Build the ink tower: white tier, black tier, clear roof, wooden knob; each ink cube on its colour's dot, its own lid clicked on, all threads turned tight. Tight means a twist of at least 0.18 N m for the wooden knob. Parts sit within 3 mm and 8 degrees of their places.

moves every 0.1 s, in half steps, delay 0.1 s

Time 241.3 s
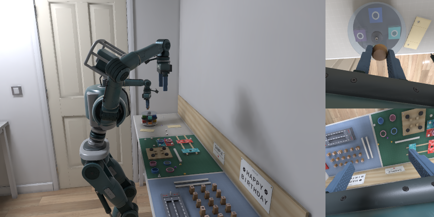C516 R501562564501600501481499598110e452533512 L466649771500600499491499400030e396588745

hold
hold
hold
L507502499
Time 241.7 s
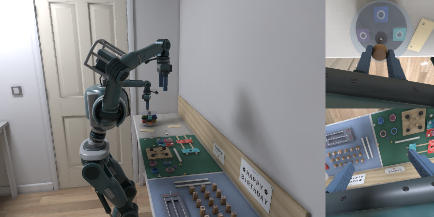C516 R501562564501600501481499598110e452533512 L466650772500600500492500400030e396588745

L516504499
L519506498
L516506499
L509508500
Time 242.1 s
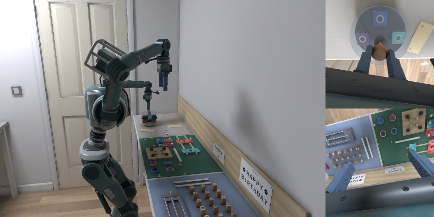C516 R501562564501600501481499598110e452533512 L469651771500600500492500400030e399593745

L503508499
L500510500
L500508500
L501506498
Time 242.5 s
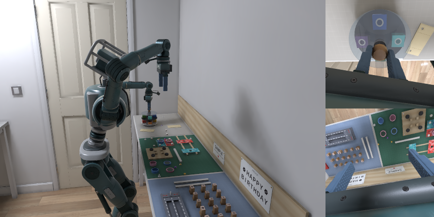C516 R501562564501600501481499598110e452533512 L470652771500600500492500400030e399593745

hold
hold
L500504500499548502500
L500504500499596502500
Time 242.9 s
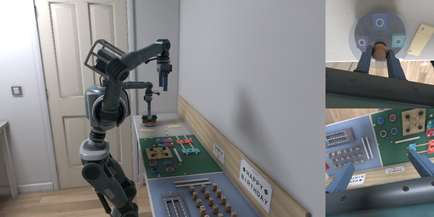C516 R501562563501600501481499598110e452533512 L470652771500600500479500402030e400594745

L500504500499616502500
L500504500499618502500
L500504500499618502500
L500504500499618502500
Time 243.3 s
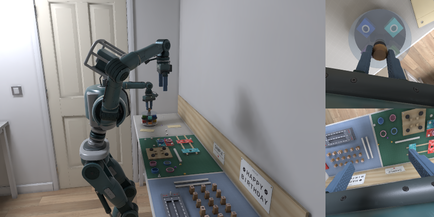C516 R501562563501600501481499598110e452533512 L470652771501600500412501453030e399593745

L500504500499618502500
L500504500499618502500
L500504500501618503500
L500504500501616503500
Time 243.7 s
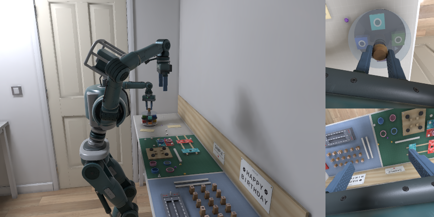C516 R501562563501600501481499598110e452533512 L470652771501600500407501537030e399593745

L500504500501616503500
L500504500501618503500
L500504500501618503500
L500504500501618503500
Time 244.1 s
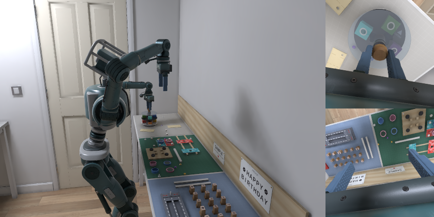C516 R501562563501600501481499598110e452533512 L470652771501600500459501591030e399593745

L500504500501618503500
L500504500501618503500
L500502500501618503500
L500502500502618501500
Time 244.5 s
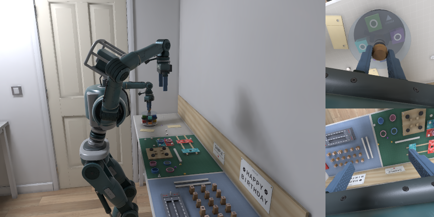C516 R501562563501600501481499598110e452533512 L470652771500600500543500590030e399593745

L500502500500618500500
L500502500499616502500
L501502498502616501500
L500500500500616500500
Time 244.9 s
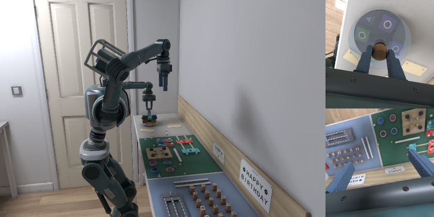C516 R501562564501600501481499598110e452533512 L470652771500600500597500524030e400594745

L500500500499616502500
L500498500499616502500
L500498500501616503500
L500496500501608503500
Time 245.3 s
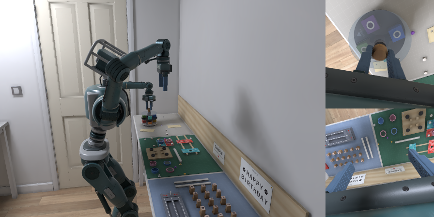C516 R501562564501600501481499598110e452533512 L470652771501600500581499441030e399593745

L500496500501568503500
L500496500502524501500
hold
hold
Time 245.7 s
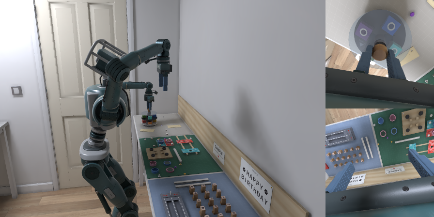C516 R501562564501600501481499598110e452533512 L470652771500600499551499414030e400594745

L500496500500500500511
hold
hold
hold
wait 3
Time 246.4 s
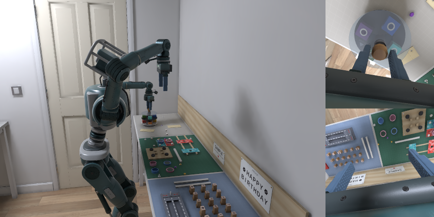C516 R501562563501600501481499598110e452533512 L470652771500600500551500414041e400594745

hold
L500502500500492500500
L500502500500452500500
L500504500500408500500
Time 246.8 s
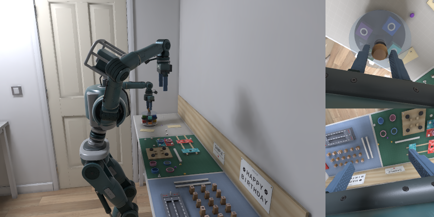C516 R501562564501600501481499598110e452533512 L470652772500600500557500418041e400594745

L500504500500386500500
L500502500500382500500
L500500500500382500500
L500500500503382499500
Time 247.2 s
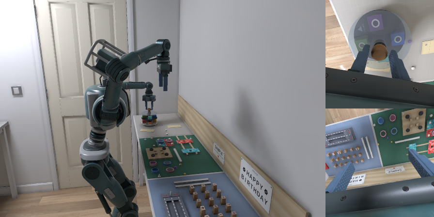C516 R501562564501600501481499598110e452533512 L470652772500600499600500498041e400594745

L500500500503382499500
L500498500500382500500
L500498500498382499500
L500500500501382498500
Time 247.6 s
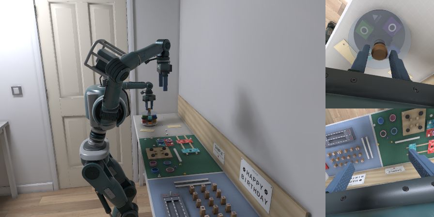C516 R501562564501600501481499598110e452533512 L470652771500600500573500569041e400594745

L498500499501382498500
L498500499500382500500
L500500500500382500500
L503502499500382500500
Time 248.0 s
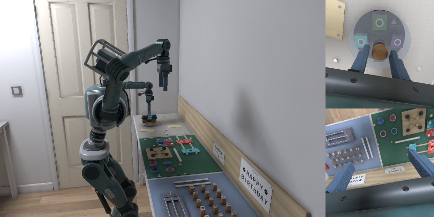C516 R501562564501600501481499598110e452533512 L470652771500600500482500598041e400594745

L500500500501382498500
L500500500501382498500
L498500499500382500500
L500502500500382500500
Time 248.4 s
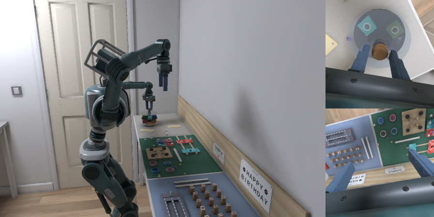C516 R501562564501600501481499598110e452533512 L470652771500600500412500548041e400594745

L500500500501384498500
L500500500501382498500
L500500500501382498500
L502500501500382500500
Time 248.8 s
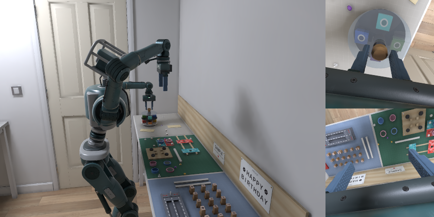C516 R501562564501600501481499598110e452533512 L470652771500600500407500462041e400594745

L500500500500382500500
L500500500501382498500
L500498500501384498500
L500498500501390498500
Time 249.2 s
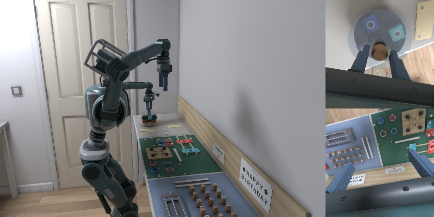C516 R501562564501600501481499598110e452533512 L470652771500600500460500408041e400594745

L500500500500430500500
L500500500500476500500
hold
L500500500
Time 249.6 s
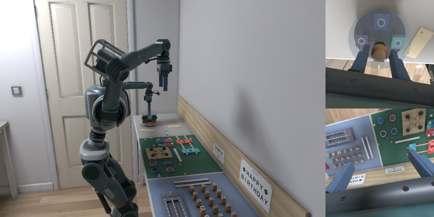C516 R501562564501600501481499598110e452533512 L470652771500600500501500400041e400594745

L500500500500500500460
hold
hold
hold
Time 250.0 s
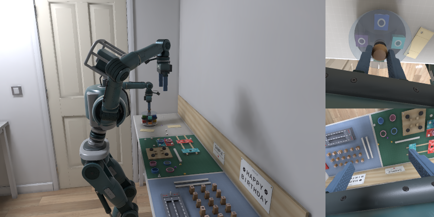C516 R501562564501600501481499598110e452533512 L470652771500600500501500400030e400594745

L500500500500508500500
L500500500500550500500
L500502500500594500500
L500502500499614502500
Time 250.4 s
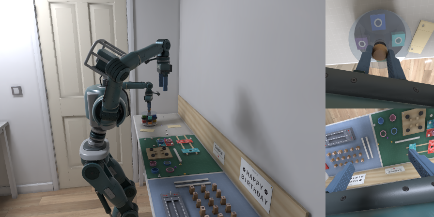C516 R501562564501600501481499598110e452533512 L470652771500600500465500406030e399594745

L500502500499616502500
L500502500499618502500
L500502500499618502500
L500502500499618502500
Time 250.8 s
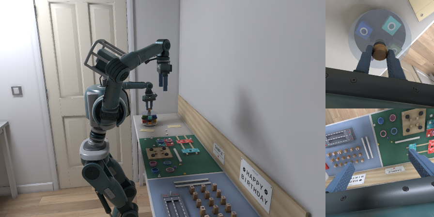C516 R501562563501600501481499598110e452533512 L470652771500600500410500457030e400594745

L500502500499618502500
L500502500499618502500
L500502500499618502500
L500502500501618503500
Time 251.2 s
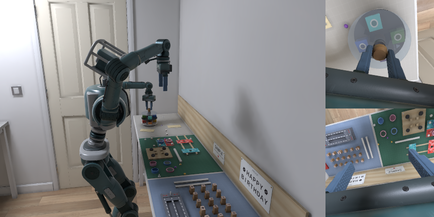C516 R501562564501600501481499598110e452533512 L470652771501600500410501543030e399593745

L500502500501618503500
L502502501501618503500
L502502501501618503500
L502502501502618501500
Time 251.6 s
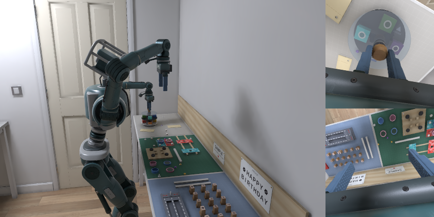C516 R501562564501600501481499598110e452533512 L470652771500600499476501597030e399593745

L502502501500618500500
L502502501500618500500
L503502499502618501500
L503502499502618501500
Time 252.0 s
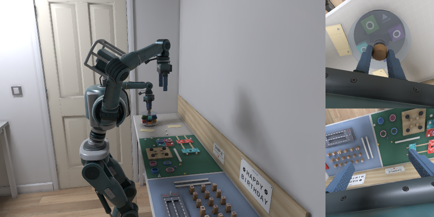C516 R501562564501600501481499598110e452533512 L470652772500600500568500573030e400594745

L501502498499620502500
L501502498499618502500
L501502498499618502500
L501502498499618502500
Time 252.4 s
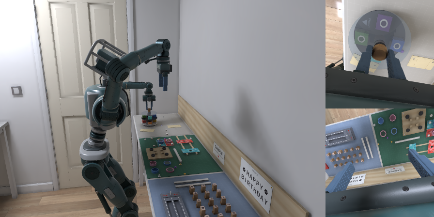C516 R501562564501600501481499598110e452533512 L470652772500600500600500505030e400594745

L501502498499618502500
L501502498499618502500
L501502498499610502500
L500502500501570503500
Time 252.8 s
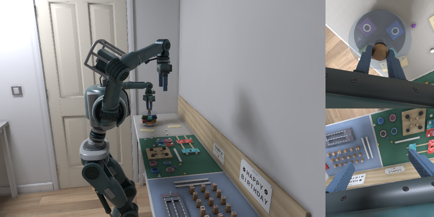C516 R501562564501600501481499598110e452533512 L470653772501600500560499420030e400594745

hold
L500502500500504500500
hold
hold
L500502500500500500511
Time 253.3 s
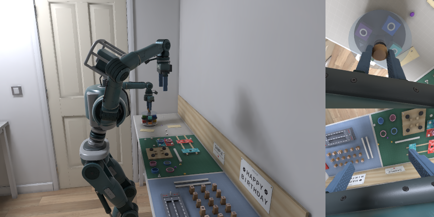C516 R501562563501600501481499598110e452533512 L470653771500600500551500414030e400594745

hold
hold
hold
L500498500502492501500
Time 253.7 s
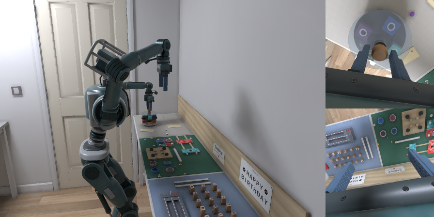C516 R501562564501600501481499598110e452533512 L470653771500600500550499414041e400594745

L500498500502450501500
L500500500500406500500
L500500500501386498500
L500500500501384498500
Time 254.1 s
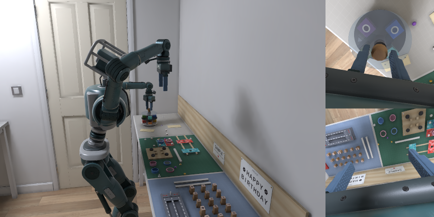C516 R501562564501600501481499598110e452533512 L470653771500600500584500446041e400594745

L500500500500384500500
L500500500500382500500
L500500500501382498500
L500500500501382498500
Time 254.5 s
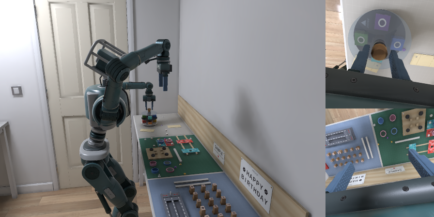C516 R501562564501600501481499598110e452533512 L470653771500600500595500531041e400594745

L498500499500382500500
L500502500500382500500
L499500502500382500500
L500500500501382498500
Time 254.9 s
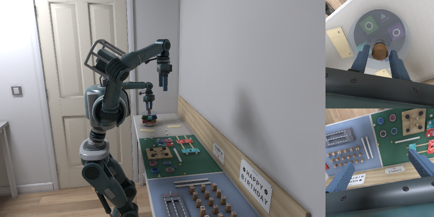C516 R501562564501600501481499598110e452533512 L470653771500600500536500593041e400594745

L500500500501382498500
L500500500500382500500
L500500500500382500500
L500500500501382498500
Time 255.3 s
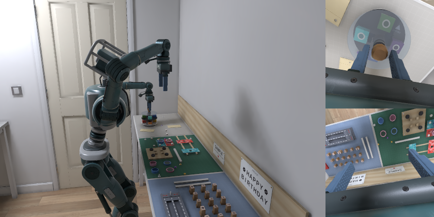C516 R501562564501600501481499598110e452533512 L470653771500600500451500587041e400594745

L500500500501382498500
L500500500501382498500
L500500500501382498500
L500500500500382500500
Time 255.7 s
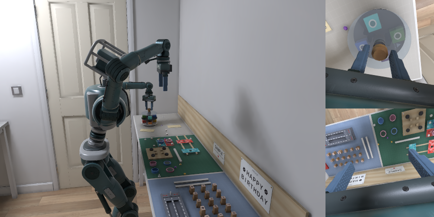C516 R501562564501600501481499598110e452533512 L470653771500600500401500517041e399594745

L501500498500382500500
L501500498501382498500
L500500500501382498500
L499500502501382498500
